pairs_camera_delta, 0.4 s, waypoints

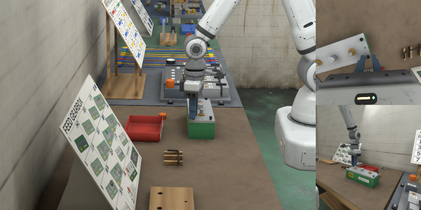R 115 29 1720, -1 95 33, -24 32 -92, 22. Base. Camera 672, 1 -95 -33

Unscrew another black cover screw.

position x=+1 y=-24 z=-1 rotation rx=-0.1 ry=+13.1 rz=+4.6 | base forward=+0 left=+0 turn_left=+0.0
